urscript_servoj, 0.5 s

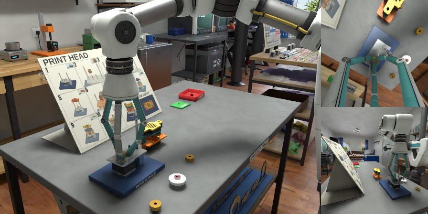R joints 118 -11 -110 74 -61 75 67, 442 246 70, 0 0 -100, -98 -18 0, 11, tips 0 -12 200, 10 6 199, -11 6 200. Torso joints 278. Base. Camera -46 624 415, 65 -68 -34, -72 -69 0
servoj([2.0679, -0.1849, -1.9123, 1.2985, -1.0690, 1.3083, 1.1693])
rq_move(239)
set_thumb([0.000, -0.012, 0.200])
set_index([0.010, 0.006, 0.199])
set_middle([-0.011, 0.006, 0.200])
set_torso([0.278])
set_base([0.000, 0.000, 0.0000])

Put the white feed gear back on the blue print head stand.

servoj([2.1417, -0.1254, -1.8581, 1.4301, -1.0465, 1.3281, 1.2429])
rq_move(202)
set_thumb([0.000, -0.027, 0.199])
set_index([0.023, 0.014, 0.199])
set_middle([-0.023, 0.013, 0.200])
set_base([0.000, 0.000, -0.0001])
